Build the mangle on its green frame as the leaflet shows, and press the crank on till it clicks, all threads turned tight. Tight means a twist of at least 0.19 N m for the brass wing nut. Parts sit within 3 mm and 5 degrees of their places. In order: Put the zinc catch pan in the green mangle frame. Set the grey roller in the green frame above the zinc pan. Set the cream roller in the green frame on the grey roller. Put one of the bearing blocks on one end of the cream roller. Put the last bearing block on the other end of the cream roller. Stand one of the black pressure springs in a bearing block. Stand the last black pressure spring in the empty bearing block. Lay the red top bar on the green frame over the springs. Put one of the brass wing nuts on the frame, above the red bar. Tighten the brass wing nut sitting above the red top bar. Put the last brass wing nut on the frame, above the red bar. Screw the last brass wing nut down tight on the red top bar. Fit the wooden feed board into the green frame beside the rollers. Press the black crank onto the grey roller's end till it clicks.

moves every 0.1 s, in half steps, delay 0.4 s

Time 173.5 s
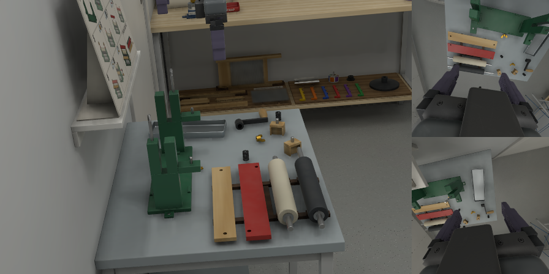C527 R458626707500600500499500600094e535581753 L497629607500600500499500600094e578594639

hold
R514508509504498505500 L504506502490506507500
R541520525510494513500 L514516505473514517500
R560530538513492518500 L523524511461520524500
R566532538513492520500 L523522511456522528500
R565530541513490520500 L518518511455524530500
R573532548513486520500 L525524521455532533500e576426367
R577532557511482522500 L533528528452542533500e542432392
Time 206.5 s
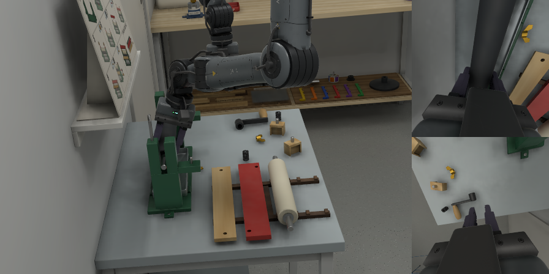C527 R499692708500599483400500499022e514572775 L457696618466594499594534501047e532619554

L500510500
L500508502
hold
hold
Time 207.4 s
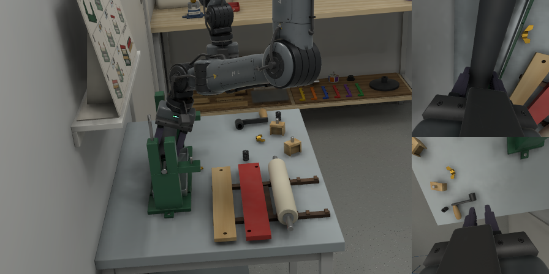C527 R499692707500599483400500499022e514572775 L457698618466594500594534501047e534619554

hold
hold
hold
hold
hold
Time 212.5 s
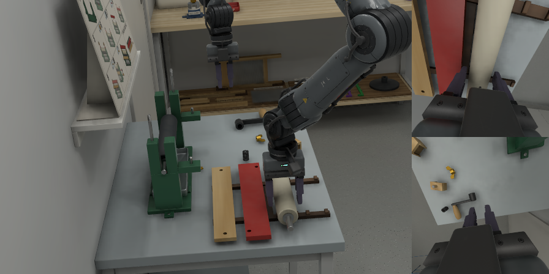C527 R499692708500599483400500499022e514572775 L530720580500600500600500501060e572600531

L500500500500500500460
hold
L500500500500500500460
L500500500500500500490
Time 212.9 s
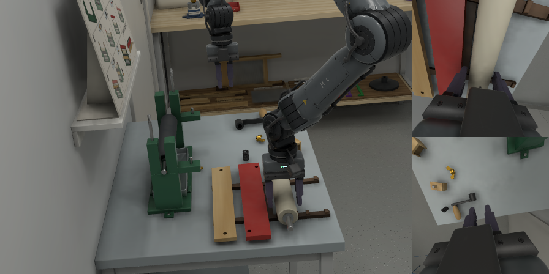C527 R499692708500599483400500499022e514572775 L530720580500600500600500501060e571600532

L500500500500500500490
L500500500500500500490
hold
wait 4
L496474502
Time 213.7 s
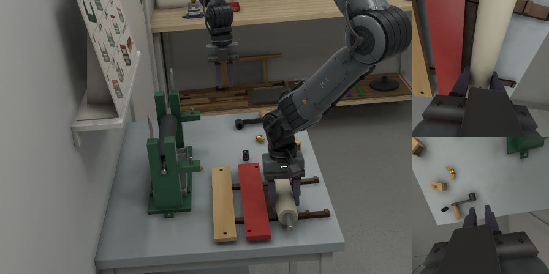C527 R499692708500599483400500499022e514572775 L530720580500600500600500501047e571601532

L488450506
L468438520504500504500
L450432528504500508500
L432426540504500512500
L420422548502500512500
L414420550502500512500
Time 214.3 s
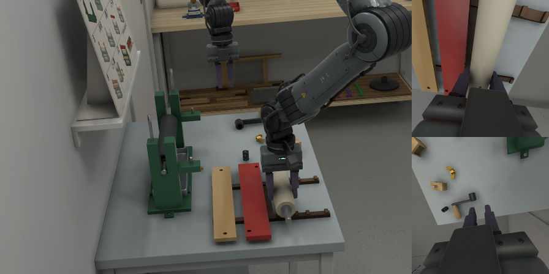C527 R499692708500599483400500499022e514572775 L529715580500600498600500501047e572599530

L414420550504500512500
L416420550504500512500
L416420550504500514500
L414418550504500514500
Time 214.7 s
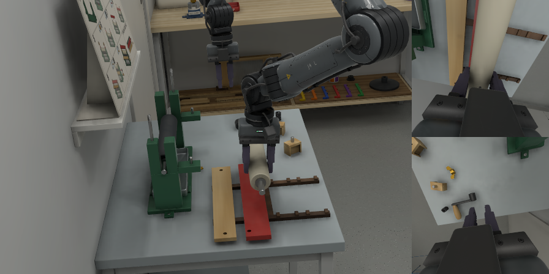C527 R499692708500599483400500499022e514572775 L515700588493600498600507501047e569599529

L416418548504500512500
L418418552504500512500
L420420550504500512500
L424428544504500512500
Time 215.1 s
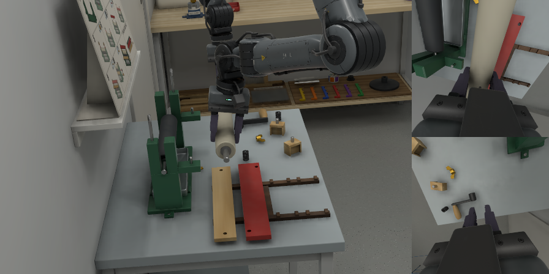C527 R499692708500599483400500499022e514572775 L496683598483599499599517501047e559605530

L432440540504500510500
L434458532502500510500
L436478526504500508500
L448498520504500506500
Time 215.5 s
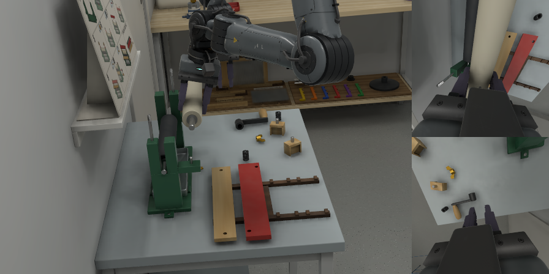C527 R499692708500599483400500499022e514572775 L475664610474596499596526500047e546612537

L466514516504500506500
L480534506
L492552502
L500562502
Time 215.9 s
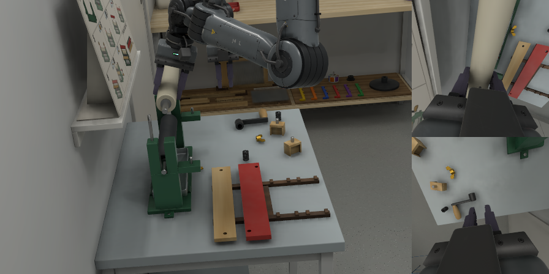C527 R499692708500599483400500499022e514572775 L461657616468595499595532500047e536617546

L502558502
L502534500
hold
hold
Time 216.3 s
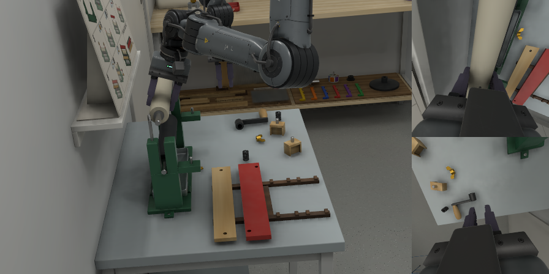C527 R499692708500599483400500499022e514572775 L457665617466594499594534500047e531617547

hold
hold
hold
hold
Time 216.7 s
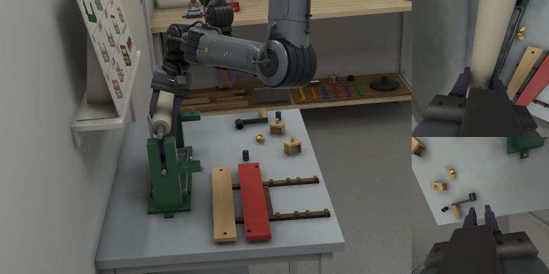C527 R499692708500599483400500499022e514572775 L457674617466594499594534500047e530616546

L498506502504498500500
L498518504
L500524504504500502500
L500524504e500502502
L500530500e502504508
L502536502e502504508
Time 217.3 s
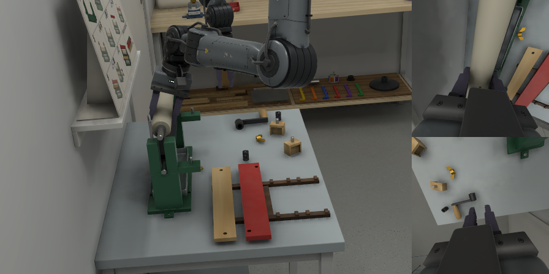C527 R499692708500599483400500499022e514572775 L457675617466594499594534501047e530616546

L502528502e500502506
L502518500e504502506
L502506502e506502506
Le502502504
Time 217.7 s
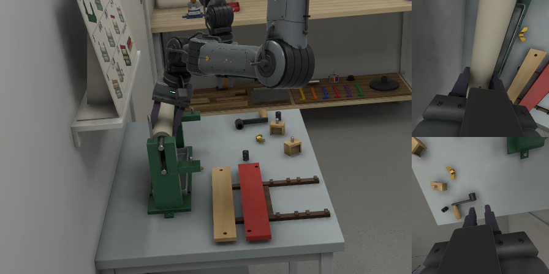C527 R499692708500599483400500499022e514572775 L457683618466594499594534501047e529617546

hold
hold
hold
L500496502502500500500
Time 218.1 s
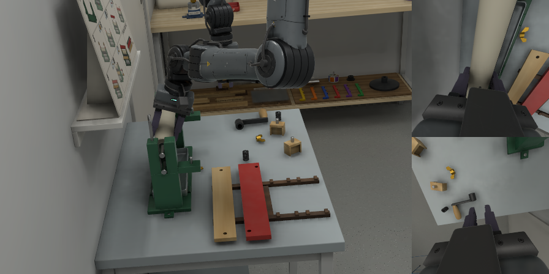C527 R499692707500599483400500499022e514572775 L457687618465594500594535501047e529617547

hold
hold
hold
L500496500
hold
hold
hold
L500500500500500500513
hold
hold
L500500500
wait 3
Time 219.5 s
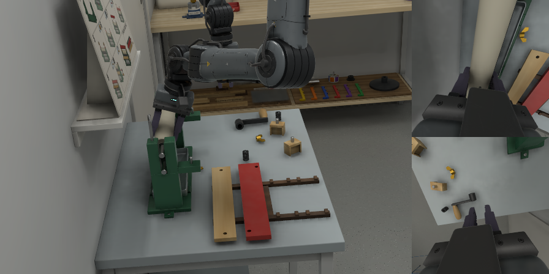C527 R499692708500599483400500499022e514572775 L457687618466594500594534501047e530617547

hold
L500500500
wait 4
R530508486492506502538 L510476500498500500500
R564518470482512502500 L520452500
R592526456476516502500 L528452492500500500500
R600530450474520504500 L528464482502500502500
R606530448472522504500 L528476464506500508500
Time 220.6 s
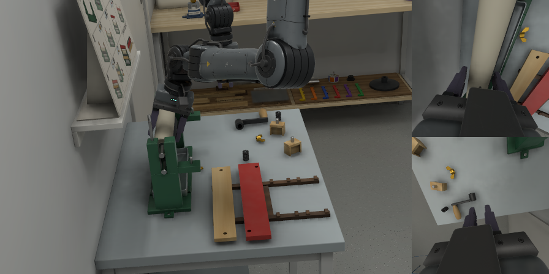C527 R499692708500599483400500499022e514572775 L457687618466594500594534501060e529617547

R604528450472520504500 L532484446508502512500
R588524456478518504500 L544488426510504514500
R566518466484514504500e526536480 L552490412512504516500
R536508482490506502500 L552496406512504514500
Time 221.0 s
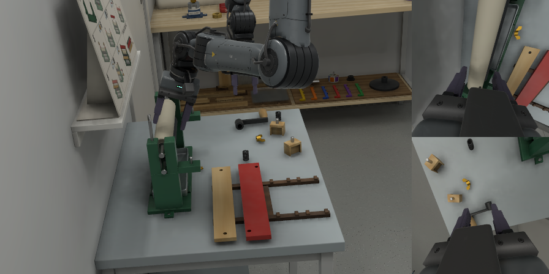C527 R516697699496594467401499511057e522576775 L462677616465594500594535501060e531614541

R510502496 L548502408512504510500
L540516410514506504500
L538528404516508500500
L542536402518510490500
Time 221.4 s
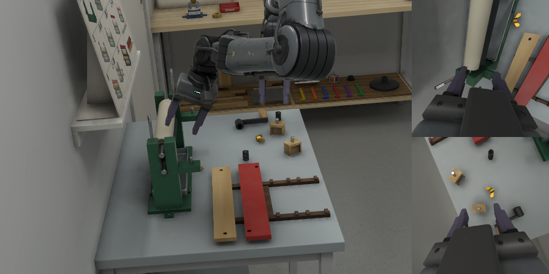C527 R536703690488587453403500524060e530585771 L471674601455589508589545502060e536600520

L550542408522510478500
L560548422526510462500
L568550434528512448500
L560540452524508446500
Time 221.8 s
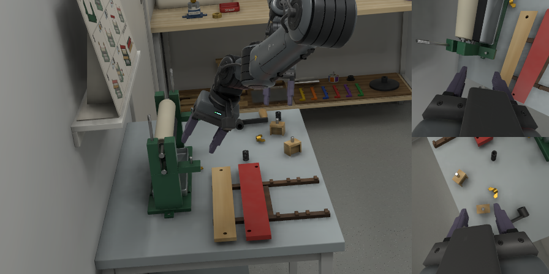C527 R537703689488587451403500525060e531585770 L481677580452586519588548503060e541579503

L548528470518506452500
L526516490510504472500
L506506500
hold
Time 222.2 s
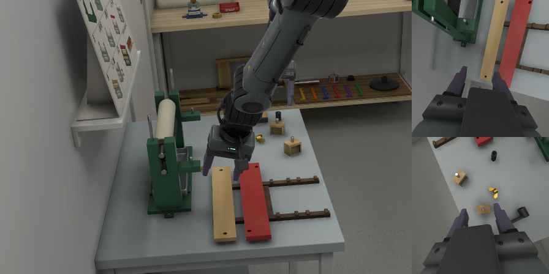C527 R537703689488587451403500525060e531585770 L494688562478589539597523503060e537565497

hold
hold
hold
R500500498
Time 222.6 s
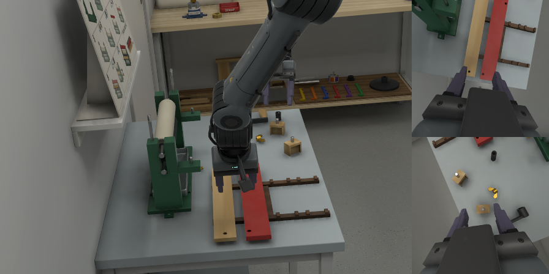C527 R537703689488587452403500525060e531585770 L501691557499588547600500502060e535568498

hold
hold
hold
hold
hold
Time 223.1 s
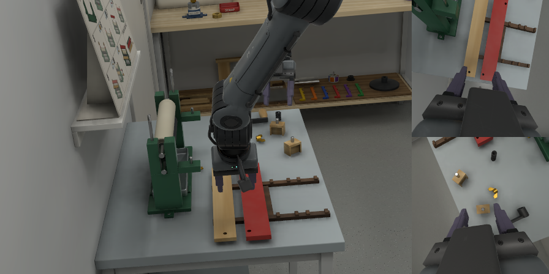C527 R537703689488587452403500525060e530585770 L501692558499588547600500501060e535568498

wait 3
R498524502500506500500
R494546502500512500500
R496552500
R498550500
R500548502
R500544500
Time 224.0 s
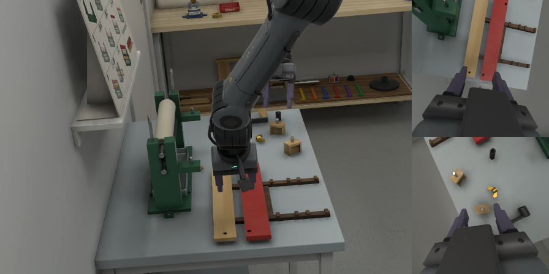C527 R537707689486587452404500528060e531587769 L501692558499588547600500501060e535568498

R500526500
hold
R500500502
R500500502500500500460
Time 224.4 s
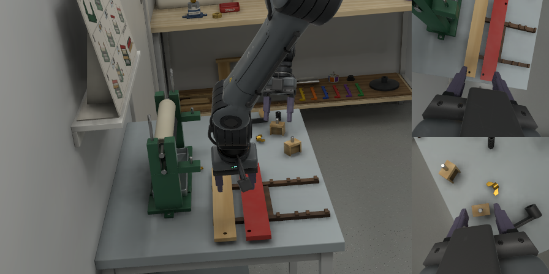C527 R536716689485586452405500530060e532594763 L501692558499588547600500501060e535568498

R500500500500500500460
R500500500500500500460
R500500500500500500460
R500500500500500500460
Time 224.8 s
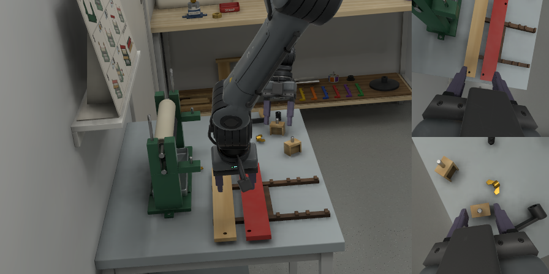C527 R536720689485587452405500530060e532596762 L501692558499588547600500501060e535568498

R500500500500500500490
R500500500500500500490
R500500500500500500490
hold
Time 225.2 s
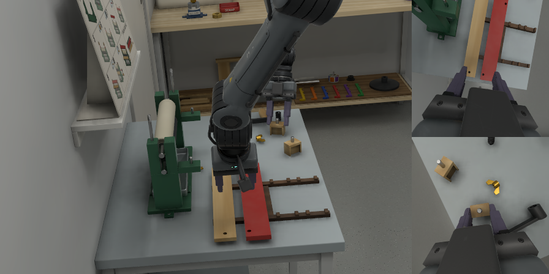C527 R536720689485586452405500530042e532596762 L501692558499588547600500501060e535568498

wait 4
R498468500
R496434504500502500500e492458536
R482418514504514498500
R466414520506526496500
R454406524506534494500
R444400528506540496500
R432400524506546496500
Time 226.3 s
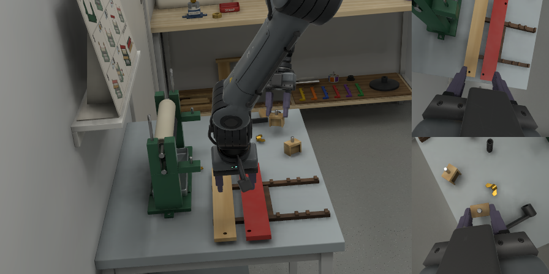C527 R536710690484587453405500532041e531592766 L501692558499588547600500501060e535568498

R428404514504546498500
R420406500504546500500
R414412490504546500500
R408422476502544502500
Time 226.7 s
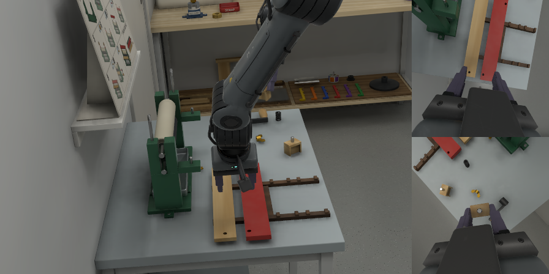C527 R525689696476590463418501557041e532576776 L501692558499588547600500501060e535568498

R408430464502542504500e472526490
R406438454500540504500
R406446448500538504500
R420458452500530504500
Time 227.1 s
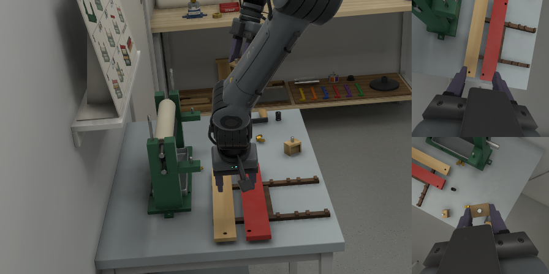C527 R507668695466591476442500582041e532566780 L501692558499588547600500501060e535568498

R434470458498524504500
R440476462498520506500e508564462
R430476458498520506500e538592440
R416478454498524506500e526598422
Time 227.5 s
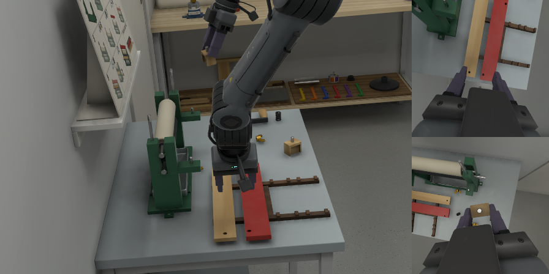C527 R486655685458590488469499595041e525575776 L501692558499588547600500501060e535568498

R414484460498524506500e488574428
R424490474500518506500e466546444
R452508480498512504500e470524462
R468526486498508502500e474510480
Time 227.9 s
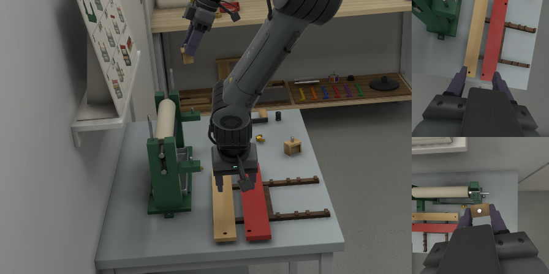C527 R472650675454588493485500599041e526591766 L501692558499588547600500501060e535568498

R482544494
R494560496
R500568500
R502566502
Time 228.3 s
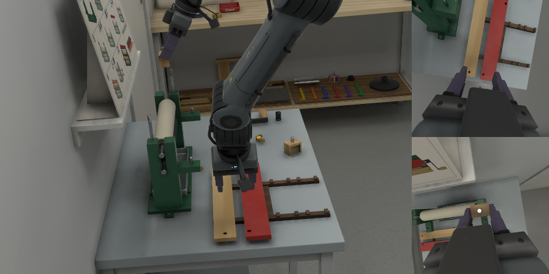C527 R459649669450587499498500600041e522603753 L501692558499588547600500501060e535568498

R502546500e478494500
R502520498500500500500e484494502
Re498500500
L500500500
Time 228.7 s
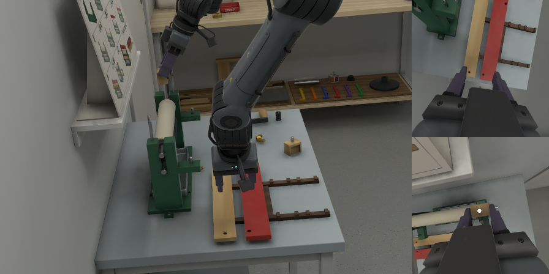C527 R456663669450587499499500600041e518603751 L501692558499588547600500501060e535568498

hold
hold
hold
hold
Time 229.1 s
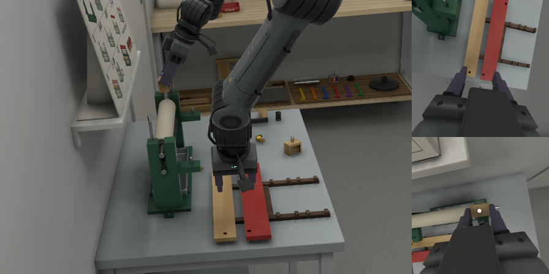C527 R456668668450587499499500600041e515602752 L501692558499588547600500501060e535568498

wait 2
R502502500
R506506500500500498500
R506508502
R504508500500500498500
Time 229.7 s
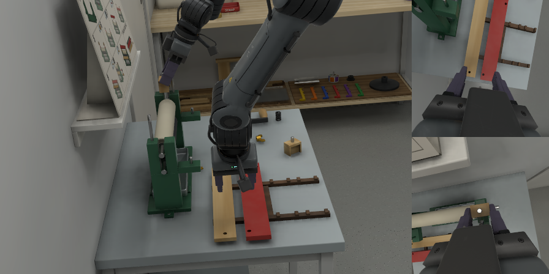C527 R456667669450587499499500600041e515602752 L501692558499588547600500501060e535568498

R502510500
R502510500
R500510500
R500510500
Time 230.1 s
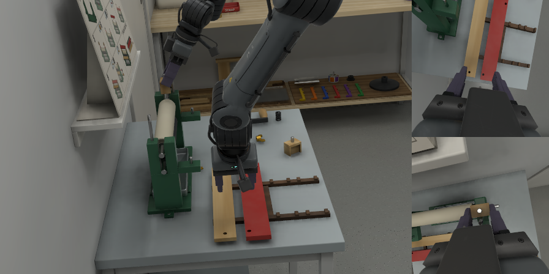C527 R457669669451587499499500600041e516603751 L501692558499588547600500501060e535568498

R502512500
R502510500
R502510500
R502510500
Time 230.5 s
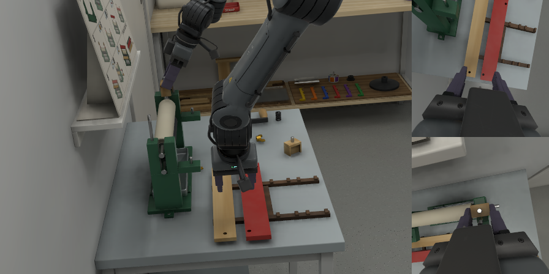C527 R457671669451587499499500600041e516603751 L501692558499588547600500501060e535568498

R502510500
R502510500
R502512500
R502512500
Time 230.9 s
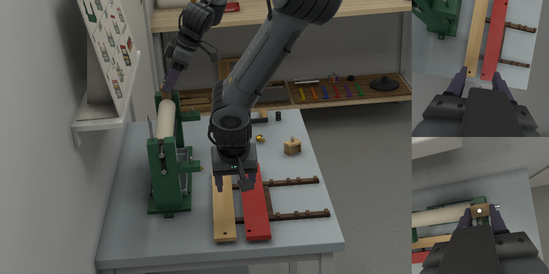C527 R457673669451587499499500600041e516603751 L501692558499588547600500501060e535568498

hold
R502502500
hold
hold
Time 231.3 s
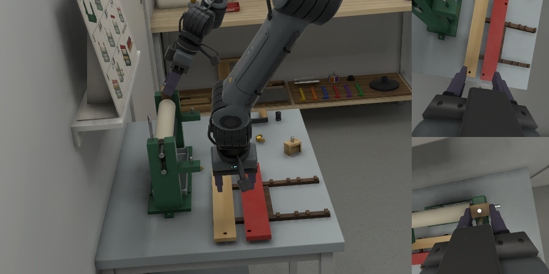C527 R457676669451587499499500600041e516603750 L501692558499588547600500501060e535568498

R502502500500500498513
hold
hold
hold
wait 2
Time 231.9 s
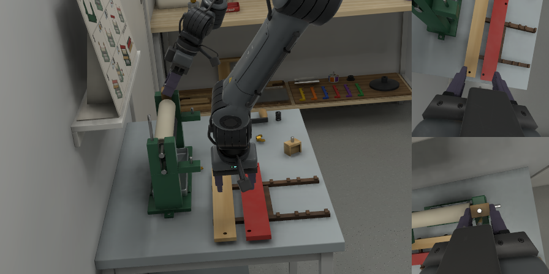C527 R457676669451587499499500600041e516604750 L501692558499588547600500501060e535568498

hold
hold
R512478500 L514504530502496500500
R524460500 L528508564502490500500
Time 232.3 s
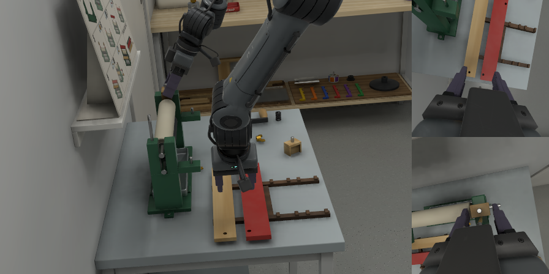C527 R457676669452588499499500600054e516604750 L501692558499588547600500501060e535568498

R532466508500500498500 L542512592500486500500
R534482512500500496500 L546512602500486500500
R544500524500500492500 L548512606502486500500
R554512538500500488500 L548510608502484500500
R560518558500500486500 L550512608500484500500e530558538
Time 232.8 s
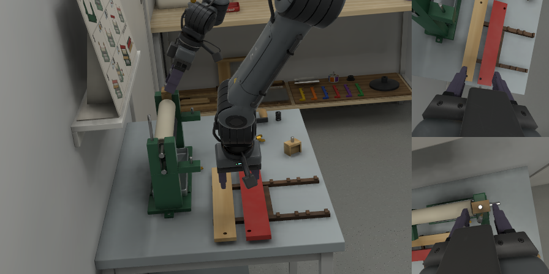C527 R460672668452588499499500600054e516602752 L504692564497588547600500505060e536570499

R560522576500500484500 L548512608500484500500e532560546
R564526588502500482500 L546512608502484500500
R570526592502500480500 L548512606502484500500
R572526592500500480500 L550512606500484502500
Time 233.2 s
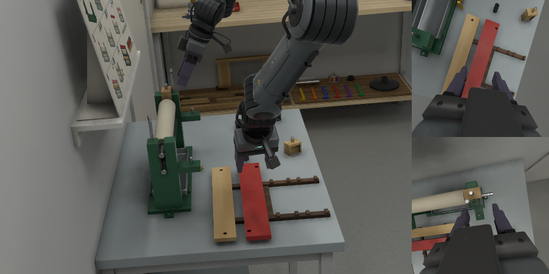C527 R470671674457590499499501600054e523600757 L514695588492588548599500516060e542581504

R570526590500500480500 L548512608500484502500
R560520576500500484500 L548512608502484500500
R546516556500500488500 L546512606502484500500
R524510530 L548512604500484500500
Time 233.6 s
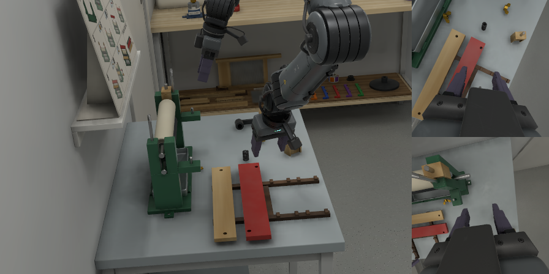C527 R482675690468595500499500600054e543592765 L523697609487587547596500527060e551595516

L546510602500486500500
R500500498 L538508586500488502500e528526586
L528506564500490502500
L516504534500494500500
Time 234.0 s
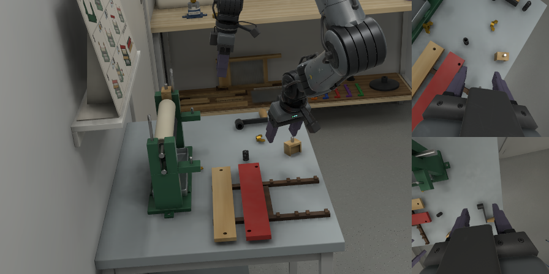C527 R496680708481598499499500600054e547579773 L534700633481587546592500539060e562607535

hold
hold
hold
hold
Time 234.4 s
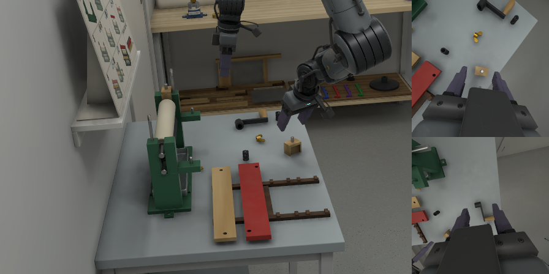C527 R498681710482598500499500600054e547578774 L543703655475587544587500549060e569613554

hold
hold
hold
L500500498
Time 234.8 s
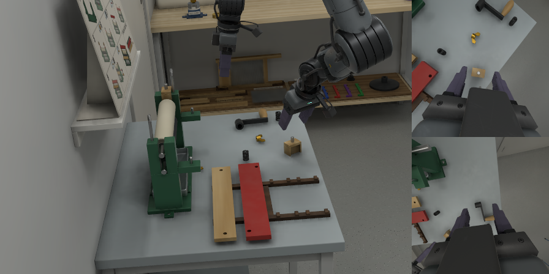C527 R498681710482598500499500600054e547578774 L544703656475587543587500549060e570613556

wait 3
L500522498500502500500
L502546496
L500554498
L500552500
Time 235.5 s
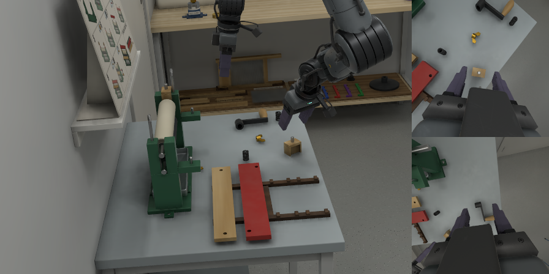C527 R498681710482598500499500600054e547578774 L544703656475587543587500549060e570613555

L498548500
L500542500
L502524500
L502508498
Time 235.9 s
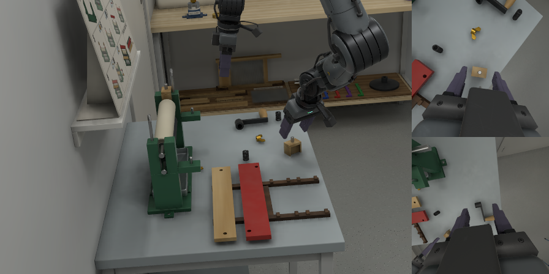C527 R498681710482598500499500600054e547578774 L545711656476587544587500549060e568614558

hold
L498500500500500500460
L498500502500500500460
L500500500500500500460
